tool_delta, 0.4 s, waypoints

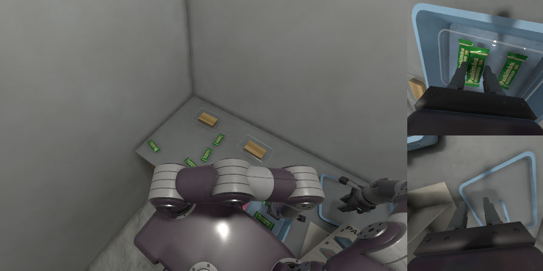R 628 803 166, 1 100 0, 62 0 78, 38. L 340 880 173, 18 96 23, -59 29 -75, 39. Base. Camera 936, 0 83 56, 100 0 0

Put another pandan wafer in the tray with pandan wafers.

R500500500500500500500 L501508526500501500498 B500500500
